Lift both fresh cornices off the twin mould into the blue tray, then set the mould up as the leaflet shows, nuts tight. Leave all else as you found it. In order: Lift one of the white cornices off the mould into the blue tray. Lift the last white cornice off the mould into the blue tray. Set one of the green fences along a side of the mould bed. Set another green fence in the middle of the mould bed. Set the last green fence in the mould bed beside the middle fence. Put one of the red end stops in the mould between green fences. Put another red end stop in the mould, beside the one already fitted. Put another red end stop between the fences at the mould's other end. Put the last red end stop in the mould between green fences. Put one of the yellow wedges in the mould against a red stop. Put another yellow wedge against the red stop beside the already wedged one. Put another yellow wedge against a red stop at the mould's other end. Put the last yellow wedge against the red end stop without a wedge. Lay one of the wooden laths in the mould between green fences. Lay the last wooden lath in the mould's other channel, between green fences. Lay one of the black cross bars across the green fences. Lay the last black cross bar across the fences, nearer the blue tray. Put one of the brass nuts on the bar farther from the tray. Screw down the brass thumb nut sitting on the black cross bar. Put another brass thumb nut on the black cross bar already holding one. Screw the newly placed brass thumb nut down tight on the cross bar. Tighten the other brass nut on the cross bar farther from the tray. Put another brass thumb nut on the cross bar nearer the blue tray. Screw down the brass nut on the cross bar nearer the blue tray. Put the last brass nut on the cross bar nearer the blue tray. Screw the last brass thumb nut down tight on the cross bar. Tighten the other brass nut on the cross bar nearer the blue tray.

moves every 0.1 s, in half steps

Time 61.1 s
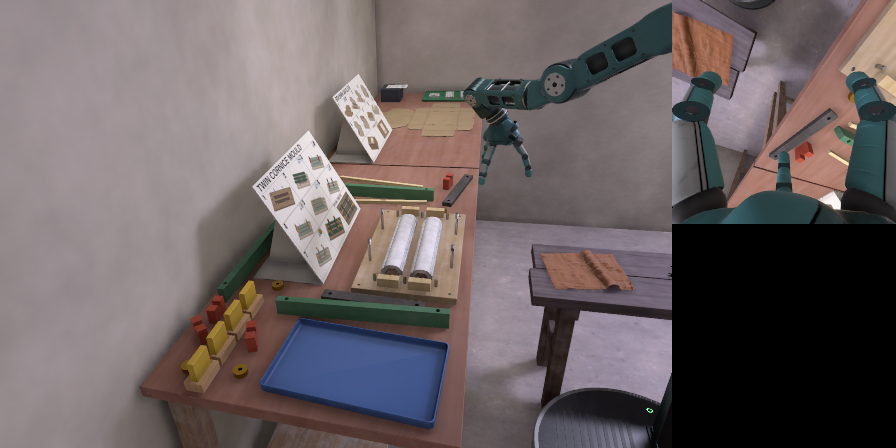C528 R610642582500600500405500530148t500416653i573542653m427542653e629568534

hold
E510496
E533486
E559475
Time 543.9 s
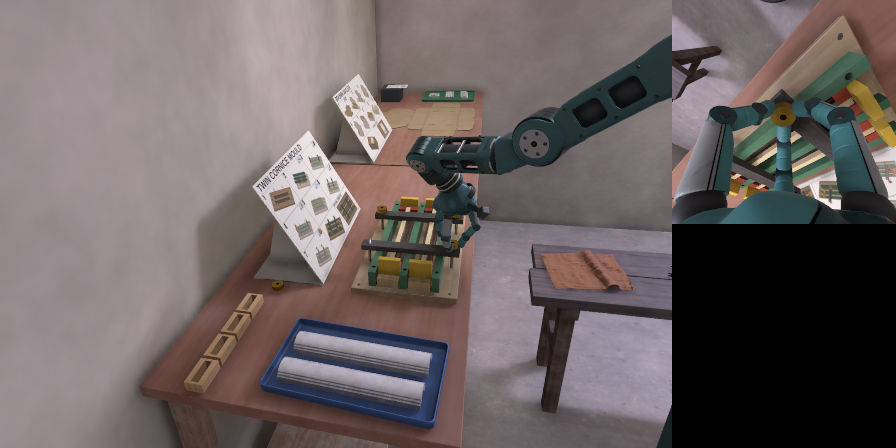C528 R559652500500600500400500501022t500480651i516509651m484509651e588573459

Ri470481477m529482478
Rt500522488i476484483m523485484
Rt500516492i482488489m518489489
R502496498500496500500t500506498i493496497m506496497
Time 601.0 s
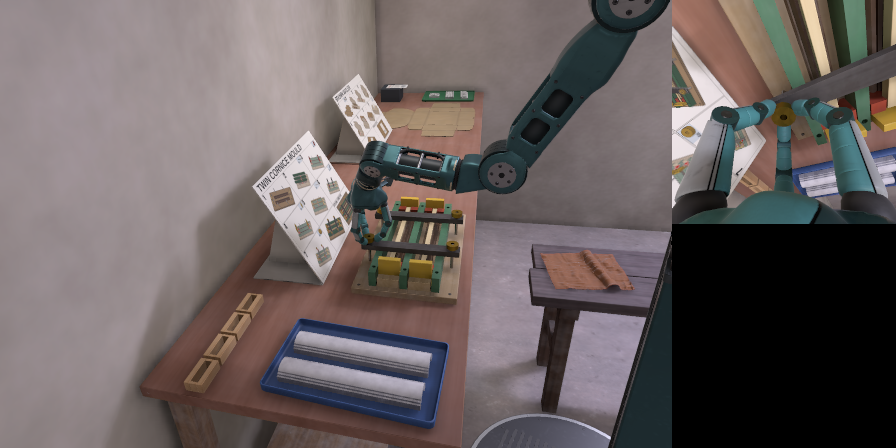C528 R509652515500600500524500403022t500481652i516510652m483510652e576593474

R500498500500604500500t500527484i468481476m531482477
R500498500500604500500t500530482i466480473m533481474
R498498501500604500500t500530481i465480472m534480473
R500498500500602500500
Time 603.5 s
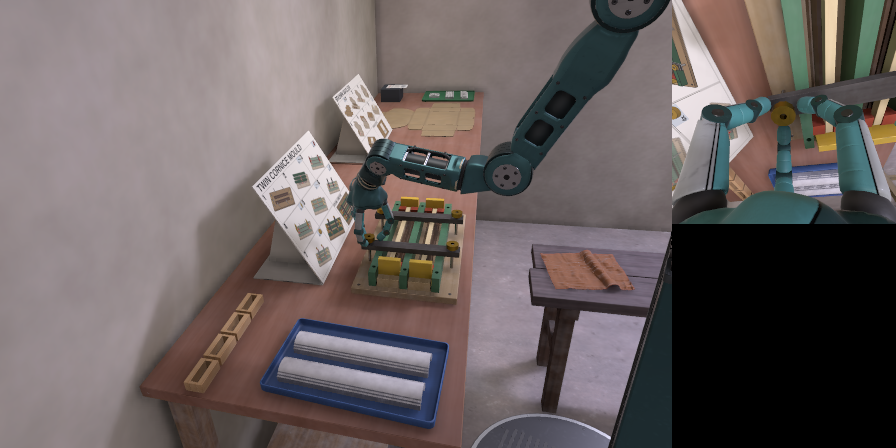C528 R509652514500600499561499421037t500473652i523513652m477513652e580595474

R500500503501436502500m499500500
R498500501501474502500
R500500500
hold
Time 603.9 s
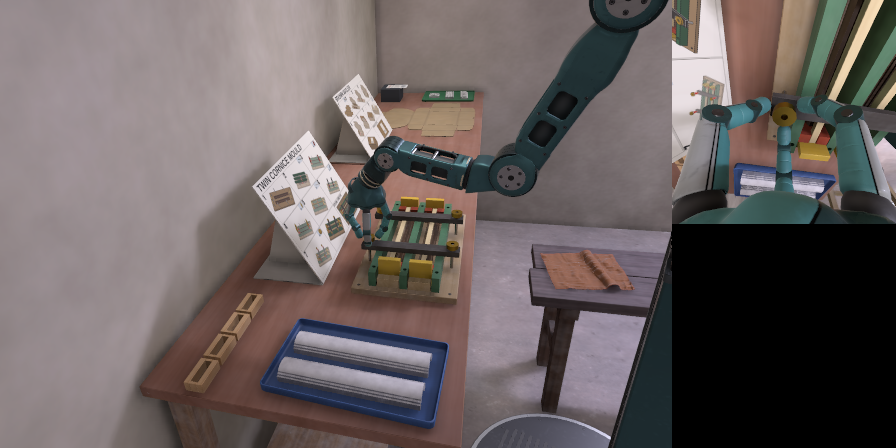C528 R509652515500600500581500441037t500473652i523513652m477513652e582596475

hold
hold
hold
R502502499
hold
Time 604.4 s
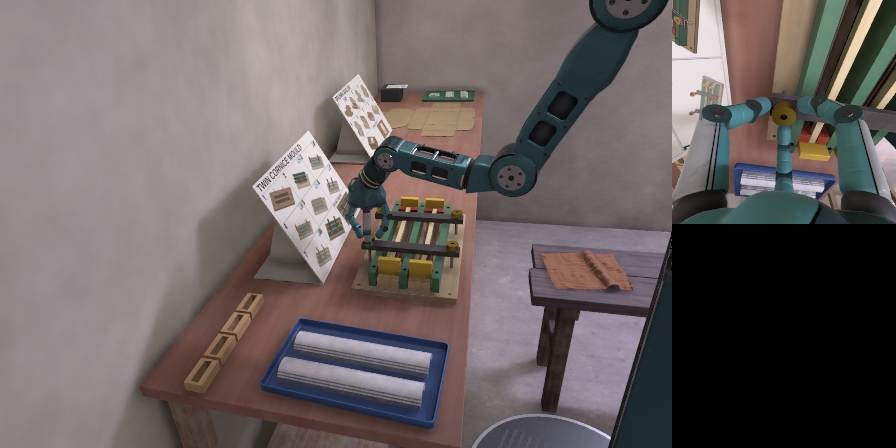C528 R509652515500600500581500441037t500473652i523513652m477513652e583596475

R502500499
hold
hold
Rt500505500i496497500m504497500
R500500500500502500500t500511500i491495500m509495500
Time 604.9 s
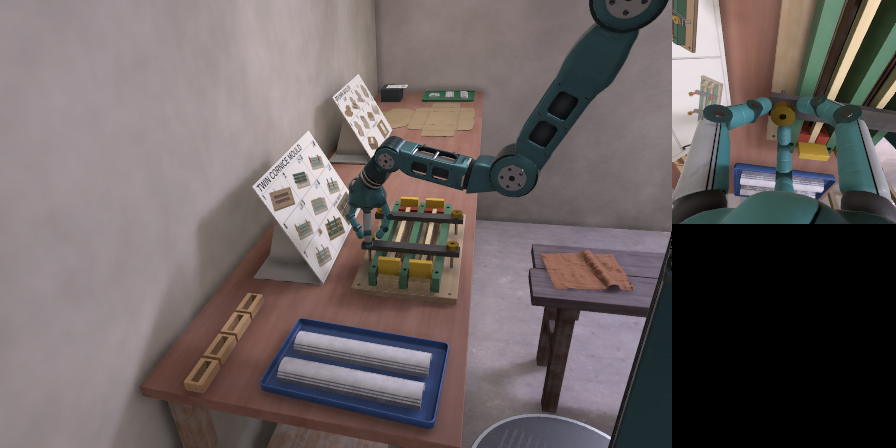C528 R510652515500600500581500441036t500474652i523513652m477513652e583596475

R500500500500504500500t500507498i491495497m509495497
R500500500500508500500t500516492i479488488m521488488
R500500500500516500500t500525484i470483477m530483477
R500498500500528500500t500528483i468481475m532481475
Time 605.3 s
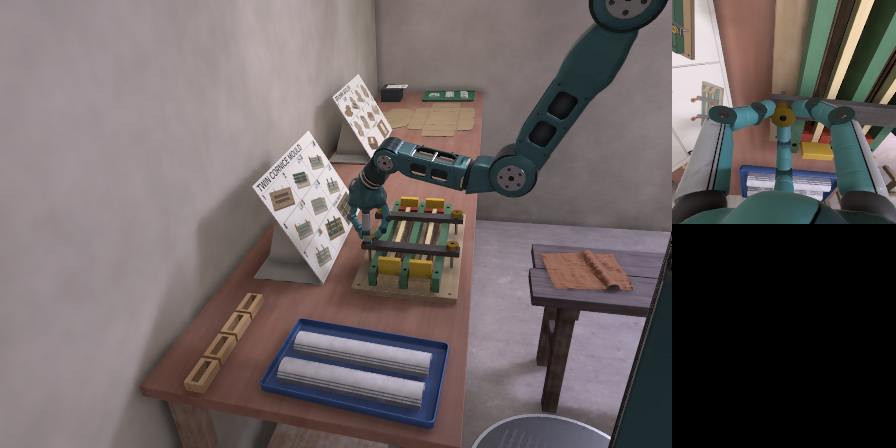C528 R510652515500600500575500434022t500480651i516509651m483510651e582596474

R502498499500558500500t500526484i469482476
R500498497499586498500
R500496497500602500500t500525485
R500496497502606499500
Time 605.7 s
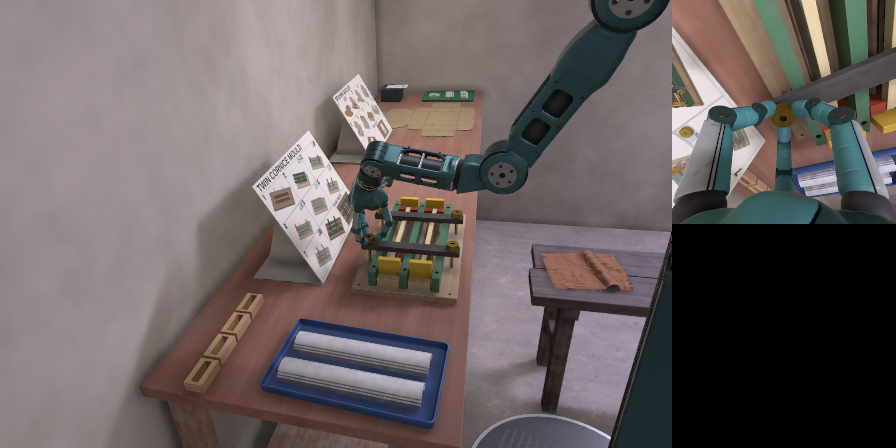C528 R510652515499600499525499403022t500481651i516509650m483510651e577594474

R499496498502606499500
R499496498502606499500
R500496500500606500500
R500496500499606498500
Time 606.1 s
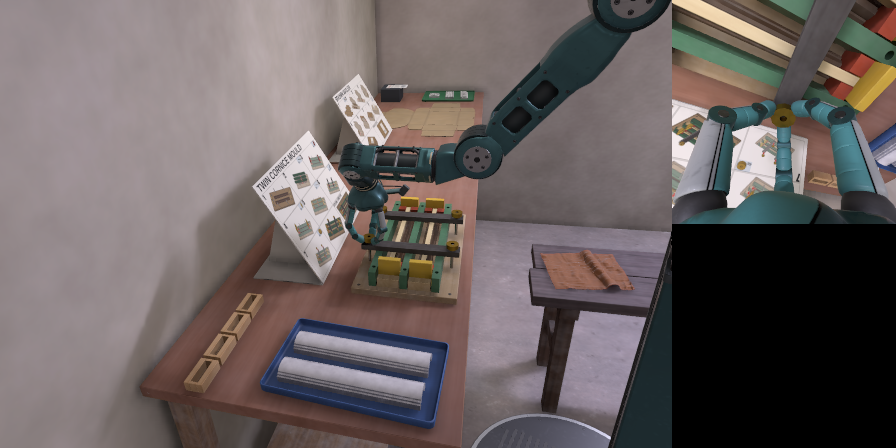C528 R510652515499600500460500408022t500481651i516509650m483510651e565586477

R500496500499606498500
R500496500500598497500
R501496502502562499500
R501496502500526500500
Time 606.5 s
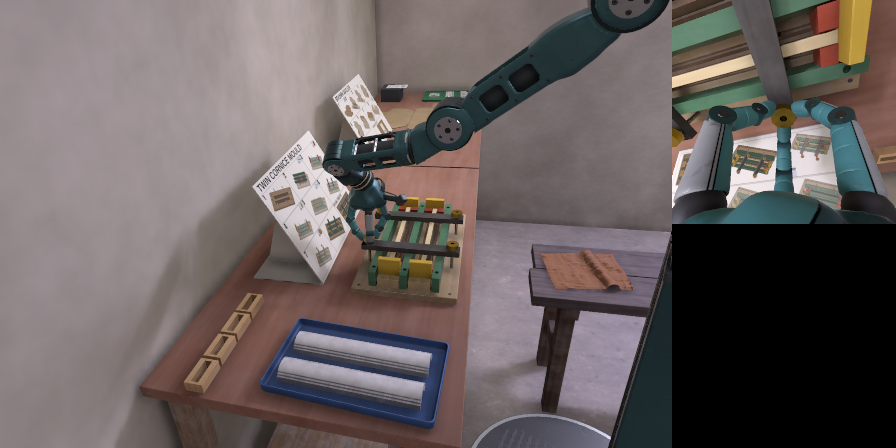C528 R509652515500600500413500450022t500481651i516509650m483510651e552572483

hold
hold
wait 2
R501496502500498500500t500513494i483490491m518489490
R501496502500494500500t500501500i499500500m501500500
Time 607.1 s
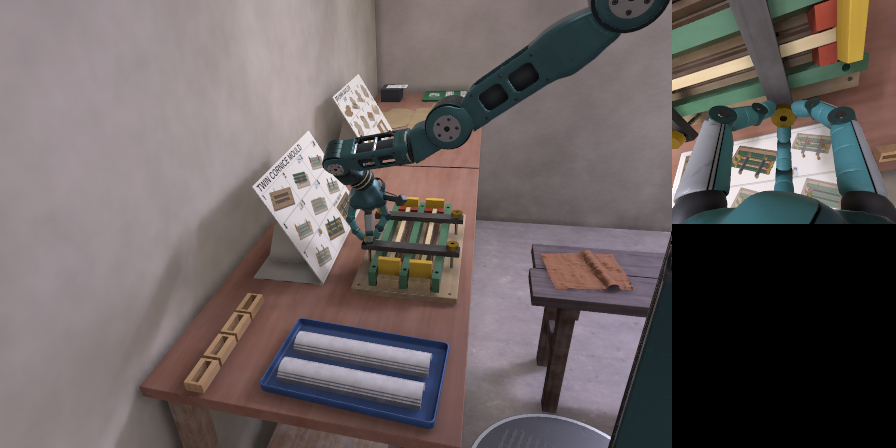C528 R509652515500600500412500452022t500481651i516509651m483510651e552572483

R501498502500488500500t500499500i501500500m499500500
R501498502500478500500t500499500m499501500
R500500500500446500500t500498499i501500499m499501499
R499502498500414500500t500498499i501501499m499501499
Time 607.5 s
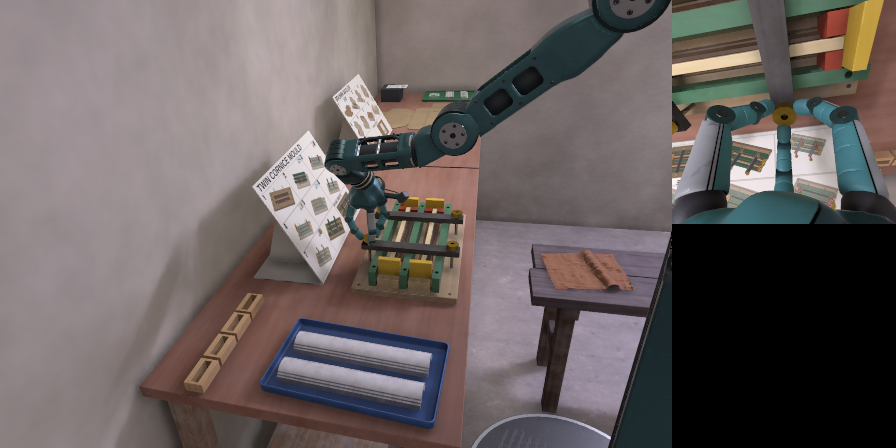C528 R509652515500600499424500435027t500478651i519511651m481511652e555576481

R502502499500396500500t500497499i501501499
R503500497500392500500t500499500m499501500
R504500499501392502500
R502500499501392502500t500500501i502501501m498501501
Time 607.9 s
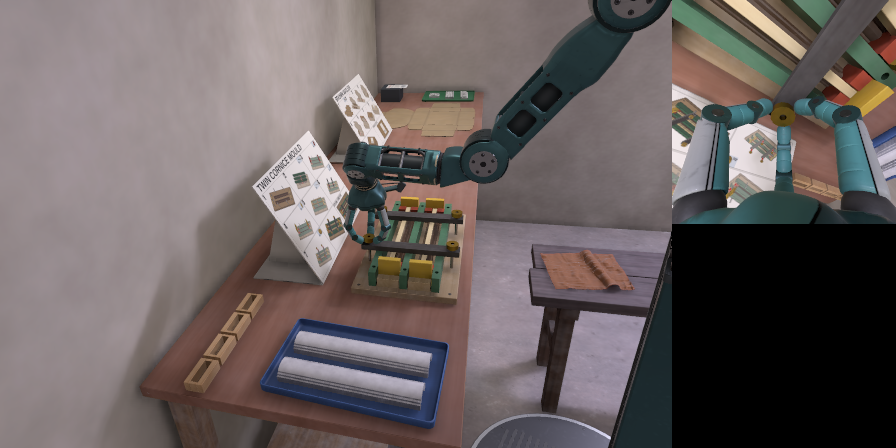C528 R509652515500600499479499402030t500476651i520511650m480512651e569589475

R501500502500394500500t500499501m498501501
R501500502500392500500i502501501m498501501
R501500502500392500500t500498501i502501501m498501501
R501500502501400502500t500498501i502501501
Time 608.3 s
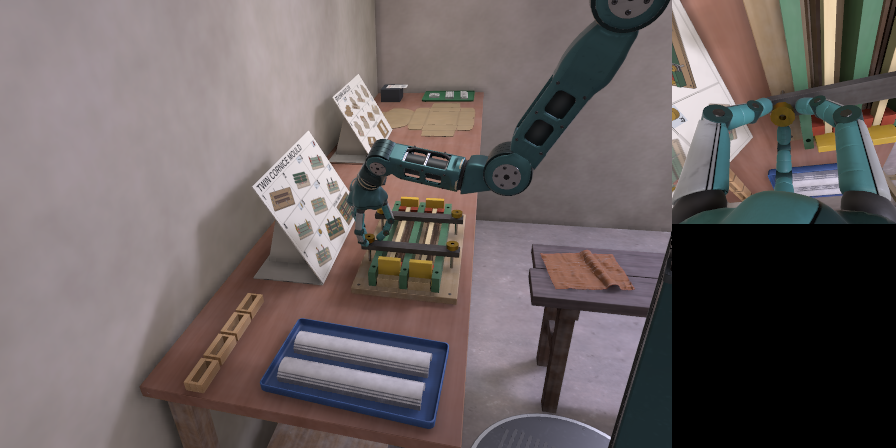C528 R510652514501600499561499421034t500475652i522513652m478513652e580595474

R500498503501436502500t500498501i502501501
R500500503501474502500t500498500m499501500
R500500500
Rt500499500
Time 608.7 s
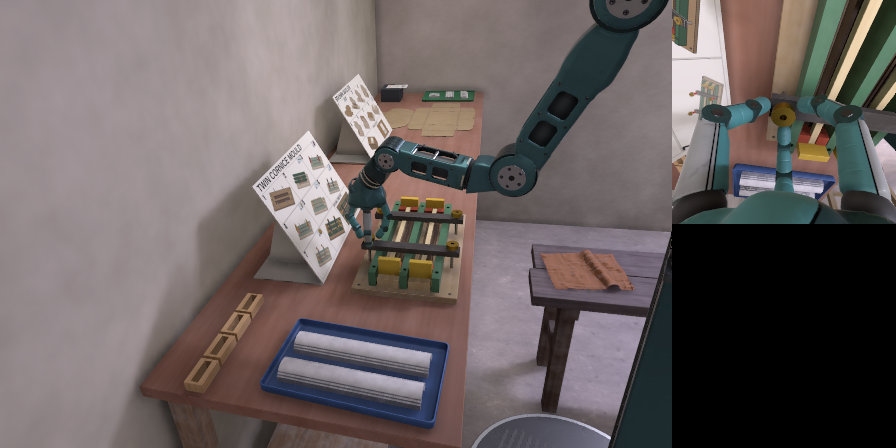C528 R509652515500600500581500441038t500472652i523513652m477513652e583596475

Rt500503500i498499500m503499500
Rt500508500i493496500m508496500
R502500499500502500500t500504499i496498499m503498499
R500500500500506500500t500512496i484491493m515491493
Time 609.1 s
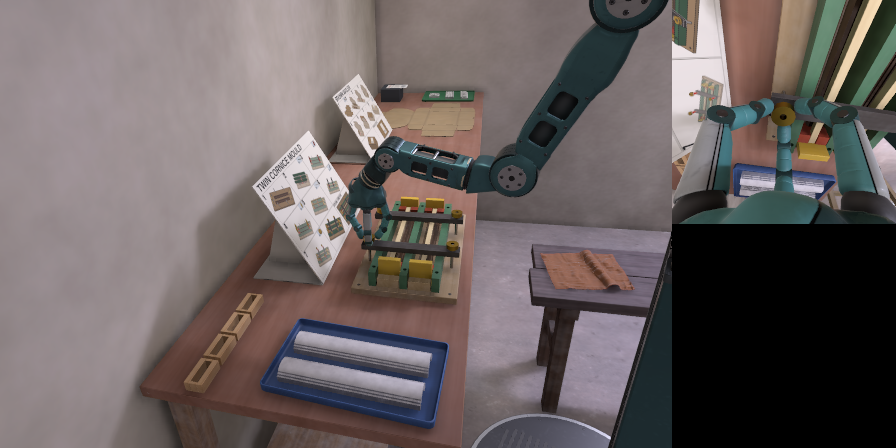C528 R510652515500600500581500441028t500478652i519511652m481511653e583596475

R500500500500508500500t500499500i497498500m501500500
R500500500500516500500t500501500i499500500m501499500
R500500500500528500500t500511495i486492493m515491492
R500502500499558498500t500523488i473484481m529483480
